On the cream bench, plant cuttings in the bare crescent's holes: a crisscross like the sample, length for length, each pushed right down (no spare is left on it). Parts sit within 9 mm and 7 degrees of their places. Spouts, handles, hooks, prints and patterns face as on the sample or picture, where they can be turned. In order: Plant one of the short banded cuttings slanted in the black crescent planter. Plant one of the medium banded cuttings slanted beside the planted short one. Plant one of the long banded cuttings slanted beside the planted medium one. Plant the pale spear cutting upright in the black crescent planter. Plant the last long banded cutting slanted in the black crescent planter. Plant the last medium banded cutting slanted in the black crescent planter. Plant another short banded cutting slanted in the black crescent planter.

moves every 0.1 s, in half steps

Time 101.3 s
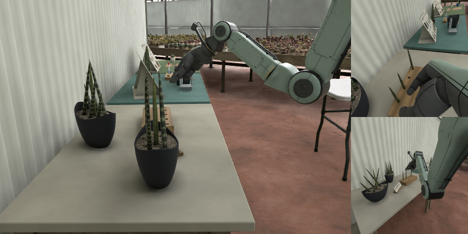C517 R497550548434572477485517597016t520531649i520581650m508552589r487548580e599546480

R487510598514516498500
R486510597513516500500
R484512596513516500500
R481512597512516499500
R477514595509514500500
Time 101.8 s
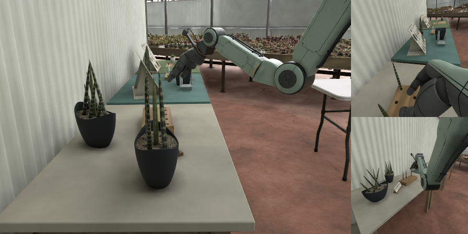C517 R493554576433574494499507600016t520531649i520581650m508552589r487548580e591540491

R474516594509512500500
R469520594509510500500
R462522586506508501500
R456526570504506500500
R452528550504506500500
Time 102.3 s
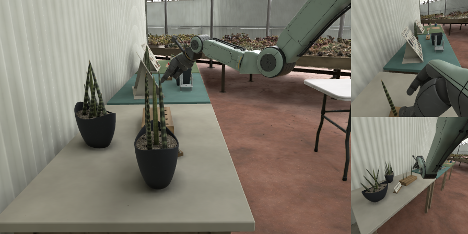C517 R484560602433575503506502600016t520531649i520581650m508552589r487548580e581529506

R459524527
R470516508
R483508499
hold
hold
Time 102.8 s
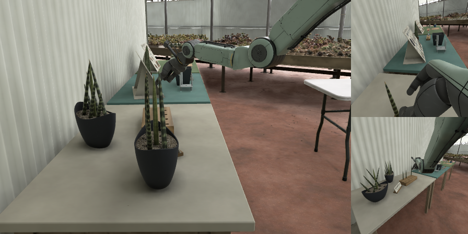C517 R477564606433574505508500600016t520531649i520581650m508552589r487548580e575523510

hold
R489506499
R478512499t500502500i500499500
R473516501t500506500i500496500
R470516503
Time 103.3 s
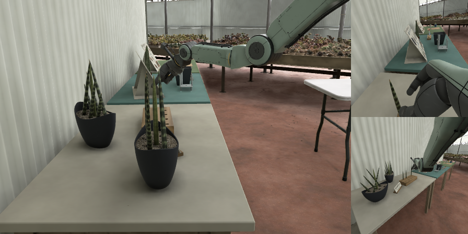C517 R473566606433574505508500600013t520533649i520580650m508552589r487548580e572520511

R471518502t500505500i500496500
R473516501t500505500i501496500
R477514502t500504500i501496500
R481510502t500505500i501496500
R491504500t500505500i500496500
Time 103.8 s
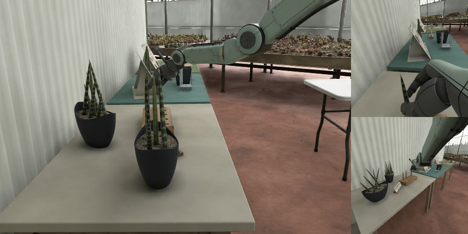C517 R467570606433574505508500600003t520540649i521574650m508552589r487548580e566512514

R498500499t500505500i500496500
Rt500505500i500496500
Rt500502499i500498499
Rt500507497i501493497m500500498r500500498
Rt501511496i502489496m500500496r500500496
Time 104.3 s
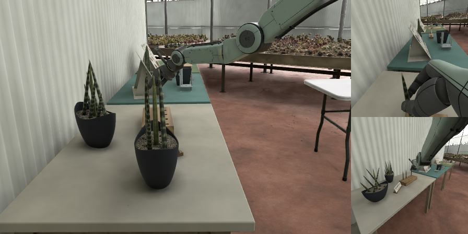C517 R466570606433574505508500600000t520545649i521570650m508552589r487548579e565512514

Rt501512496i502489497
Ri502489497m500500496r500500496
Rm500500496r500500497
Rm500500496r500500497
R500498500m500500496r500501497
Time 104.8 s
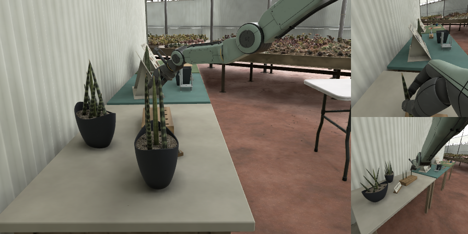C517 R466570606433574505508500600000t520546648i522569650m508553582r487548573e565512514

R500484500
R500468500m500500496r500501497
R500454500
R501444498m500501497r500501497
R504436491
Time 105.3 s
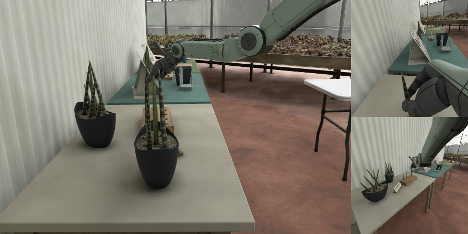C517 R466561606433574505508500600000t520546648i522569650m509553577r487550569e567514513

R508436479498498499500
R513440462498496499500t502511496r500501499
R520448448496494500500
R526456435494492499500
R531460424494490499500
